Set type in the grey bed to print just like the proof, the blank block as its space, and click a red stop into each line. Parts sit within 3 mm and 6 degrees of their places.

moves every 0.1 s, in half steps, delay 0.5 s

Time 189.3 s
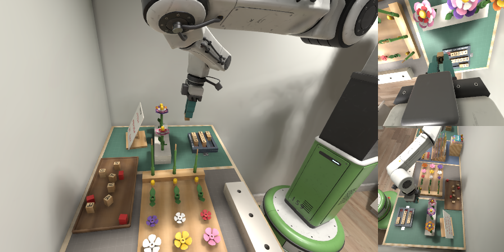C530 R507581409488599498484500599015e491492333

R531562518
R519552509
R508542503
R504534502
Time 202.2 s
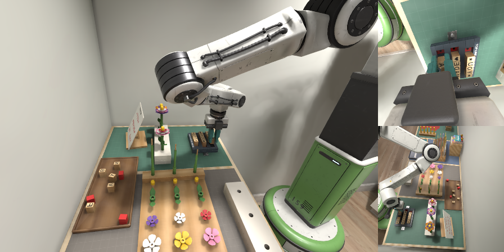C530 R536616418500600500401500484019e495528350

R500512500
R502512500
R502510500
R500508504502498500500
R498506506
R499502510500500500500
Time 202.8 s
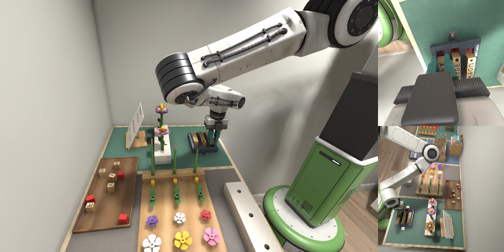C530 R536618418500600500401500484019e495528350

R499500512
R499500512
R499500512
R499500512
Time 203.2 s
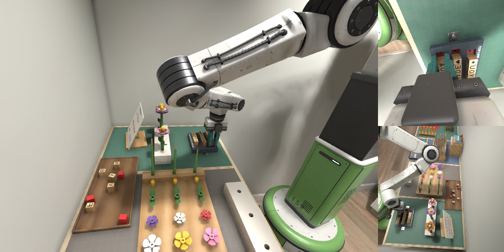C530 R536620419500600500401500483019e496530350

R499500510500500500510
R498500506500500500507
hold
hold
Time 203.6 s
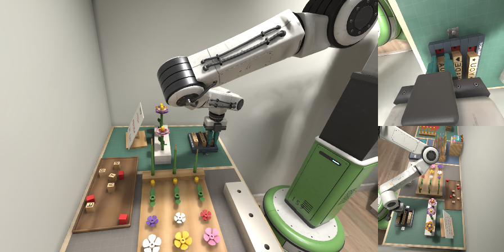C530 R536620421500600500401500484019e496530352

hold
hold
hold
hold
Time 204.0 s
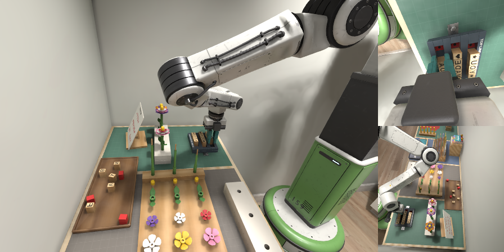C530 R536620423500600500401500484019e496531353

R500492500
R500482500
R500472500
R500466500
R494454498
R488438495e483454491
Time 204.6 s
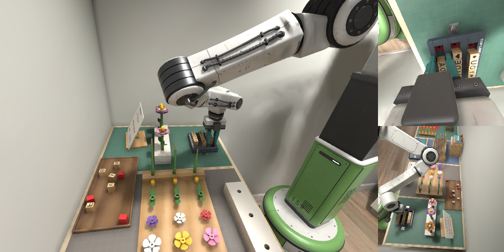C530 R535621423500600500401500484026e496531353

R471424486e478434477
R452414477
R430414467
R413418460500502500500
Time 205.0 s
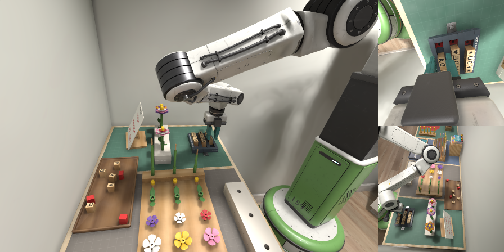C530 R535614423500600500401500484026e495528353

R403428453500504500500
R396438447500506500500
R392450443500506500500
R390462439498508500500
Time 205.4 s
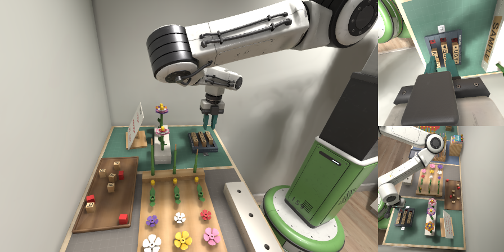C530 R528598419500600500401500484026e491515348

R389474433498510500500
R389484429500512500500
R391500425500514500500
R392512423500514500500
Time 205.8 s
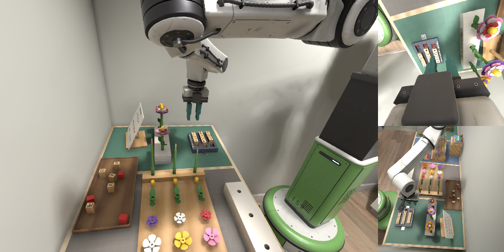C530 R509584410500600500401500486026e492495332

R396526421500516500500
R402536419500518502500
R408550420500518502500
R412560422500518500500
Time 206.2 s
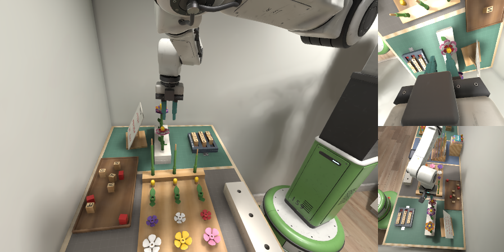C530 R486578396500600500400500493026e497484319

R419572425498518500500
R427580431498518502500
R444584446500516502500
R461584465500512502500
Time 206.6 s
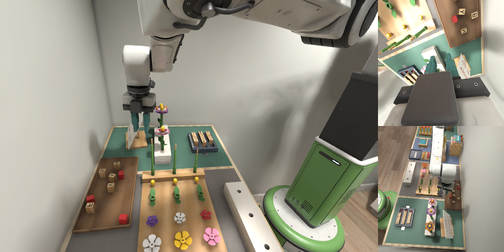C530 R464583379500600500400500505026e501485313

R479574481
R489558491
R496536498500502500500
R498518500
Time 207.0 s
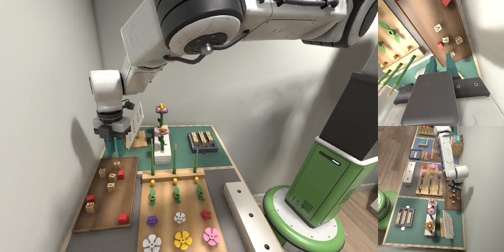C530 R445600362501600500402501519026e500495313

R500506500
hold
hold
R500500500
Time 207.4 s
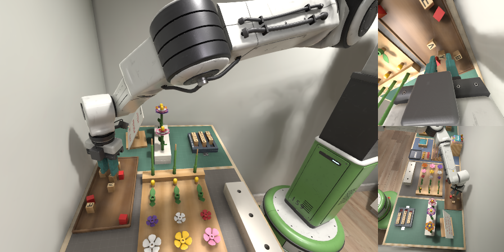C530 R440615357500600500403500523026e499507317

hold
hold
hold
R500508500
R500516500
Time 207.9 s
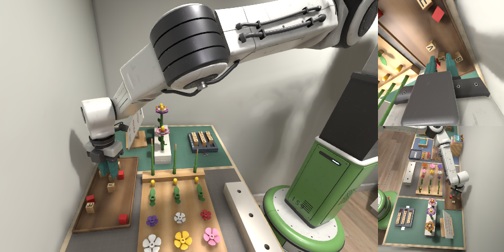C530 R440616357500600500403500523026e499509318

R502524502
R502524502498500502500
R500518500
R500508500500500500488
hold
R500500500
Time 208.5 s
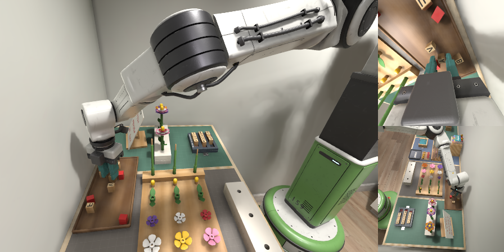C530 R440619357500600500403500523026e499510319

hold
hold
hold
R500500500500500500494
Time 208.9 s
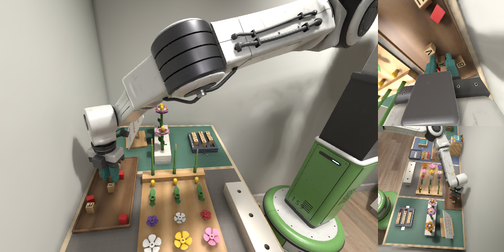C530 R440622358500600500403500523026e499513320

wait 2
R500488500
R500474500
R500458500
R500448502
R502436506
R505426510500498500500
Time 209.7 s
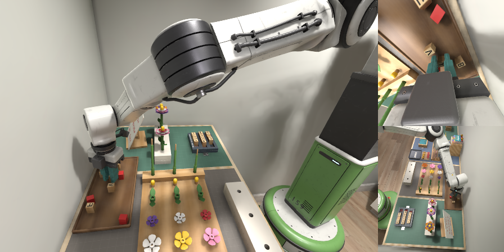C530 R440622358500600500403500523019e499513320

R509410519500496500500
R514396533500494500500
R524392551500492498500
R531396568500488498500
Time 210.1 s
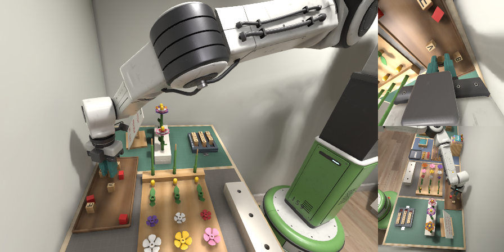C530 R440614358500600500403500523019e499507318

R538402582500486500500
R544408589500486500500
R551416593500486498500
R555424596500486498500e489444541
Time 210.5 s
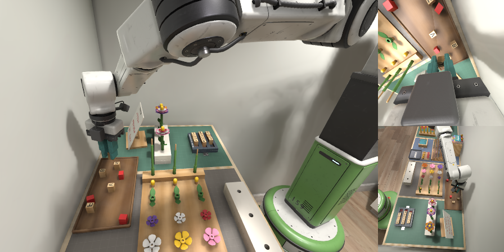C530 R442596362499600500402499521019e500494314

R565436596500484500500e489448545
R575446595500484500500
R588462590502484498500
R598478583502486498500
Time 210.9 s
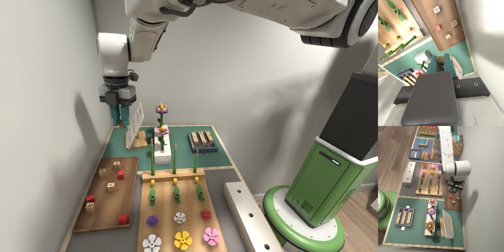C530 R449575378499600500401499511019e499480317

R609498571500488500500
R616516558500488500500
R619534542500490500500
R618550530500492500500
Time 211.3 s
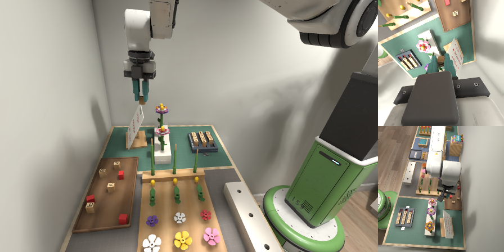C530 R461562396499600499400499501019e496469326

R616562518502494498500
R613572510502494498500
R607582505
R600588501500496500500
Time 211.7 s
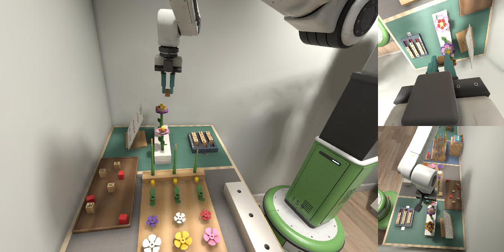C530 R486559414499600499400499491019e494466335

R590596498
R580600498
R560596498e508602532
R540586499e512582523
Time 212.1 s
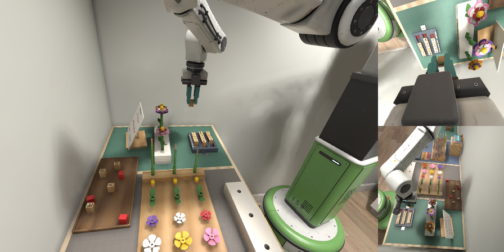C530 R510572418500600500401500486019e489476343

R524570498e511560511
R514556499
R506544500
R502536500
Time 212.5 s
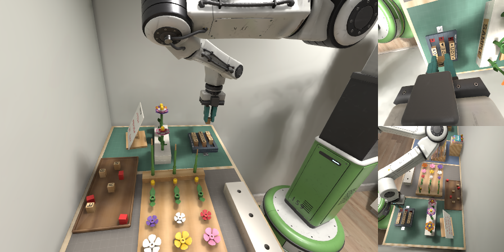C530 R530592418500600500401500484019e487500352

R500528500
R500524500
R500516500
R500510500
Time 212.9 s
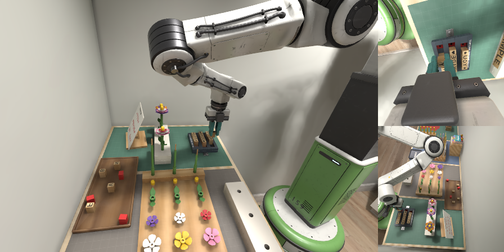C530 R536608418500600500401500484019e490514356

hold
hold
hold
hold
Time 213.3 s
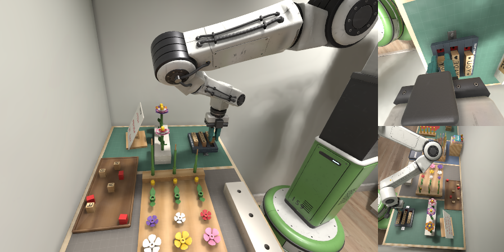C530 R536615418500600500401500484019e491519356

hold
R500502500
R500504500
R500506500
R500510500
R500512500
R500512500
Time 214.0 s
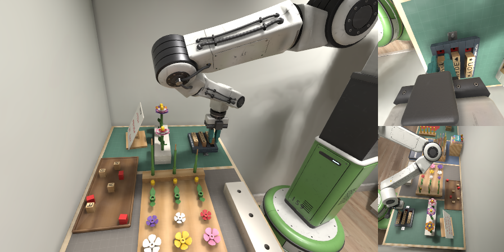C530 R536616418500600500401500484019e492520356

R500510502
R500508504
R500506504
R500502504
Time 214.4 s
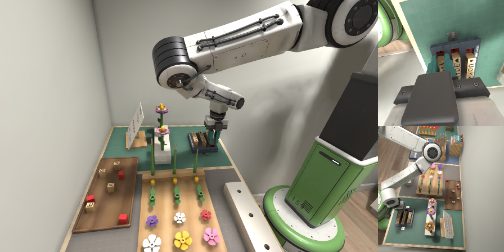C530 R536618418500600500401500484019e492521356

R500500504500500500510
R500500502500500500507
hold
R500500500
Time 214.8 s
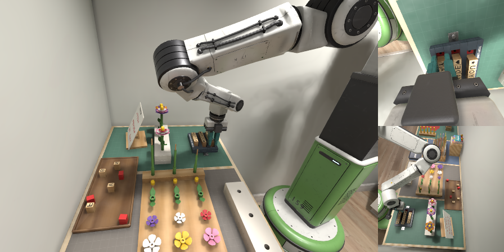C530 R536620419500600500401500484019e493523356

hold
hold
hold
hold
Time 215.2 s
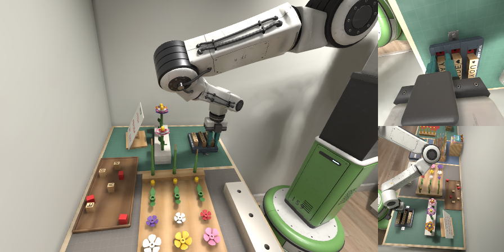C530 R536620419500600500401500484027e493523357

R500492500
R500484500
R500474500
R498466500e490472503
R494452498
R490438497
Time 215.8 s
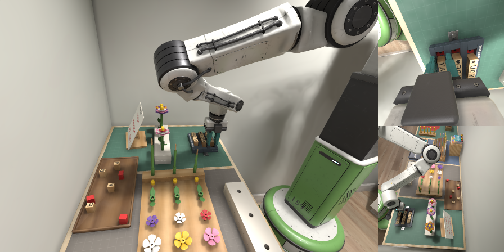C530 R536620419500600500401500484026e493523357

R479420491500502500500
R467406488
R449400481500504500500e487388459
R432400475e495374450
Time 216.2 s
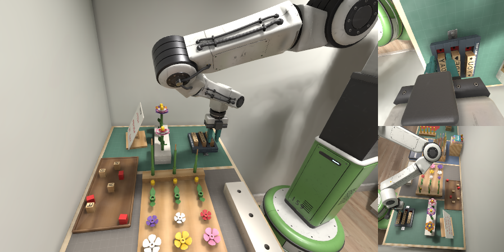C530 R536615419500600500401500484026e491519356

R420406467498506500500
R413414462498506500500
R407422458500506500500
R403426455500506500500
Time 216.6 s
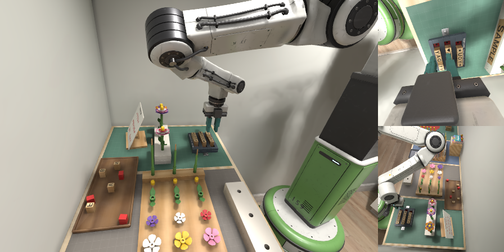C530 R532599417500600500401500485026e488506352

R402436447500506500500e541440425
R402444439500506500500e543466421
R403456427500506500500
R406468420500506500500e541492427
